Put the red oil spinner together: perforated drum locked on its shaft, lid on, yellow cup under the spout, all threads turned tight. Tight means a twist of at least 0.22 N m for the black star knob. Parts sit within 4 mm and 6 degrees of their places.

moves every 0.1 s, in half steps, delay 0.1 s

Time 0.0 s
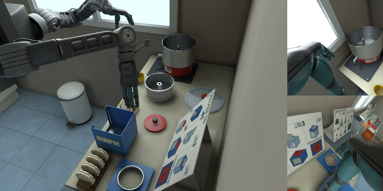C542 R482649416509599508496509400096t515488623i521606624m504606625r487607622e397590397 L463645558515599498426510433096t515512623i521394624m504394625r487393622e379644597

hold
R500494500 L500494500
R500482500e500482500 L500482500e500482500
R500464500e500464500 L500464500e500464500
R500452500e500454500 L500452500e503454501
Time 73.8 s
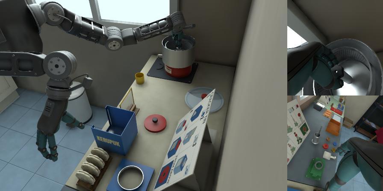C542 R435631349512599503447509416096t515488623i521606624m504606625r487607622e352573376 L541680560500600500496500400043t515482625i524424625m506424625r490460566e449645525

hold
Lt500496500i500504500m500503500
L502500499t500495500i500505500m500505500
L499500498500502500500t499495500i500505500
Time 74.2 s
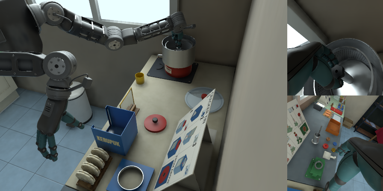C542 R435631349512599503447509416096t515488623i521606624m504606625r487607622e352573376 L541680560500600500497500400039t516480625i524426625m506426625r490460566e449644524

L499500498t499500500i500505500m500505500
L500502500500502500500i500505500m500505500
L500500500500502500500i499501500m500505500
L500500500500504500500m500505500
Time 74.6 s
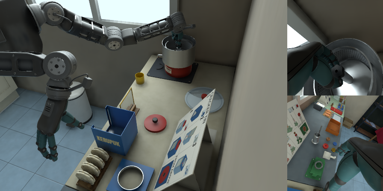C542 R435631349512599503447509416096t515488623i521606624m504606625r487607622e352573376 L541680560500600500495500400033t515479625i524431626m506432625r490460566e449644525

L499502498500506500500t500495499i499503499m500501499
L499502498500508500500t501491499i500506499m500502499r500500498
L500500500500534500500t500491498m500503498r500500497e472520524
L500500500500566500500m500504499
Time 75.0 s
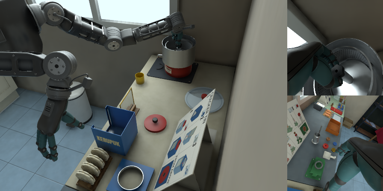C542 R435631349512599503447509416096t515488623i521606624m504606625r487607622e352573376 L541680560500600500489500401030t515477624i524431626m506433625r490459565e448645525

L500500500500586500500t500492499i499506499r500500497
L501500502500590500500r500500497
L501500502500590500500t500491498i499507498m500505498
L500500500500590500500t500490498r500499497e457502545
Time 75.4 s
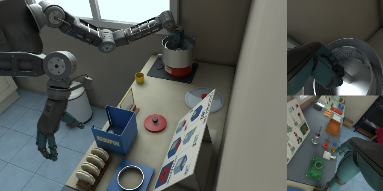C542 R435631349512599503447509416096t515488623i521606624m504606625r487607622e352573376 L541681560500600500434500425030t515477625i524432626m506433625r490459561e437652534

L500500500500590500500
L500500500498590501500t500489497i499507498m500505498r500499497
L500500500498590501500
L501500502500588500500t500490498i499508498m500506498r500499498
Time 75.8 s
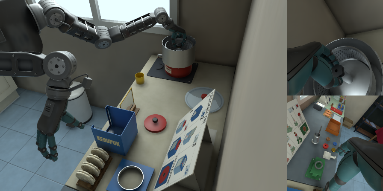C542 R435631349512599503447509416096t515488623i521606624m504606625r487607622e352573376 L541681561500600500402500481029t516476624i524431625m506433625r490458558e430651543

L502500499500560500500
L500500500500526500500
Lt499491499i499507499m500504499r500499499
L500500500498500501500t499493499i499506499m500503499
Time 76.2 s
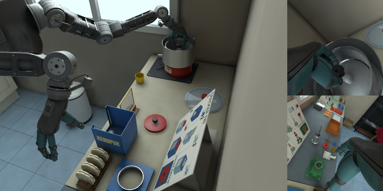C542 R435631349512599503447509416096t515488623i521606624m504606625r487607622e352573376 L542681561501600501401501516029t516477624i524431625m506433625r490457556e431646547

Lt499492499m500504499
Lt499493498
Lm500503499r500500501
hold
hold
L498502501
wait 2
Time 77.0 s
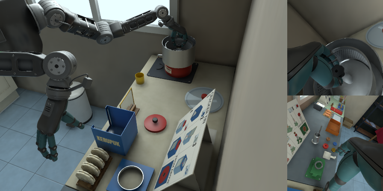C542 R435631349512599503447509416096t515488623i521606624m504606625r487607622e352573376 L542681561500600500401500516030t515477624i524432626m506433625r490457556e432646547

L497500499500496500500t499495499i499503499m500502499
L497500499500486500500t500499500i500501500m500501500
L497502499501454502500t500502500i500498500m500499500
L497502499501420502500t501504500i500497500m500497500
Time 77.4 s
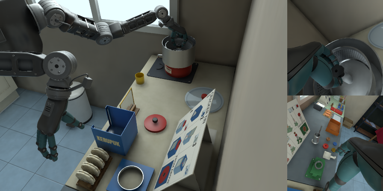C542 R435631349512599503447509416096t515488623i521606624m504606625r487607622e352573376 L541681561500600500400500508032t515478624i524430626m506432625r490457556e431647546

L497502499500402500500t501506500i500493500m500493500r500501501
L497500499499398498500t500503500i499494500m500493500r500502504
L501498497501396497500i499497500r500503507
L502498499502396499500m500499500r500502507
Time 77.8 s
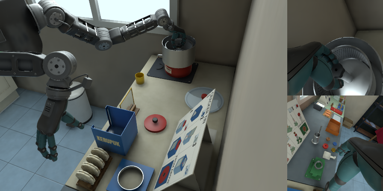C542 R435631349512599503447509416096t515488623i521606624m504606625r487607622e352573376 L541681560500600499419500442044t516482624i524424626m506424625r490458559e431652540

L502498499500398500500i500501500
L502496499500406500500r500500503
L500498500500440500500
L500498500501476502500
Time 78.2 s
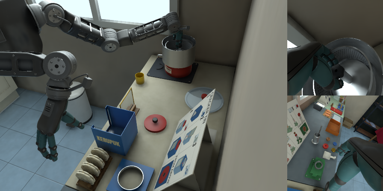C542 R435631349512599503447509416096t515488623i521606624m504606625r487607622e352573376 L541681560501600500475500403043t515482624i524424626m506424625r490460566e443649529

hold
hold
hold
hold
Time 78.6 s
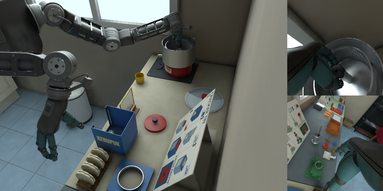C542 R435631349512599503447509416096t515488623i521606624m504606625r487607622e352573376 L541681560500600500480500402043t515482624i524424626m506424625r490460566e445647527

hold
hold
L502500499
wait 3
Lt500495500i500506500m500505500
L500500500500502500500
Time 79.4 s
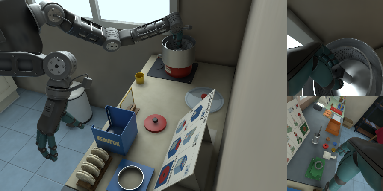C542 R435631349512599503447509416096t515488623i521606624m504606625r487607622e352573376 L541681560500600500479500402043t515482624i524424626m506424625r490460566e445647527

Li500506500m500505500
L500500500500502500500t500497500i500506500m500505500
L500500500500502500500t500497500i500506500m500505500
L500500500500504500500t500501500i500501499m500505500
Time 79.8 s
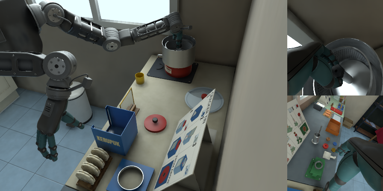C542 R435631349512599503447509416096t515488623i521606624m504606625r487607622e352573376 L541681560500600500478500402032t515478624i524431626m506431625r490460566e445647528

L499500498500506500500t500495499i499505498m500503499
L499500498500512500500t501481496i499512497m500508497r500500498
L502500499500542500500t502470490i498517495m499513494r500500497
L502500499500574500500t503466488i497520494m499516493e448526541
